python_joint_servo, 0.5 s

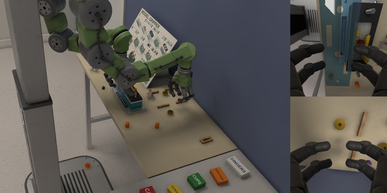R joints -5 7 24 71 135 128 40, 521 -160 86, 0 0 -100, -17 99 0, 25, tips 18 -20 131, 18 20 131, -18 20 130, -18 -21 131. L joints -44 -21 23 112 119 149 -17, 281 5 116, 0 -1 -100, 100 0 0, 49, tips 18 32 135, 18 -32 134, -18 -32 134, -18 32 133. Torso joints 817. Base. Camera -235 -1213 1050, 38 70 -60, 90 -42 8
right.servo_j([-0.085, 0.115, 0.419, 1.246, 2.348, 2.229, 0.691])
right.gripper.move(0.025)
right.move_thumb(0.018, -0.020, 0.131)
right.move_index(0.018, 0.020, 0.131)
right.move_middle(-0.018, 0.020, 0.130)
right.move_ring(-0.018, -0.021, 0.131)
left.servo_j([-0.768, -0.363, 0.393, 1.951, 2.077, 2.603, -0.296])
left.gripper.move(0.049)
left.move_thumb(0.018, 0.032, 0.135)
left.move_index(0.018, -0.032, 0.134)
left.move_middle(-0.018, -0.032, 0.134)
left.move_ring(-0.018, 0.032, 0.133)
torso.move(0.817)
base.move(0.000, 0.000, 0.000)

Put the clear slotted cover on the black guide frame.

right.move_middle(-0.018, 0.020, 0.131)
right.move_ring(-0.018, -0.020, 0.131)
left.servo_j([-0.681, -0.272, 0.417, 1.828, 2.058, 2.611, -0.394])
left.gripper.move(0.034)
left.move_thumb(0.018, 0.024, 0.131)
left.move_index(0.016, -0.019, 0.129)
left.move_middle(-0.020, -0.018, 0.129)
left.move_ring(-0.020, 0.019, 0.128)
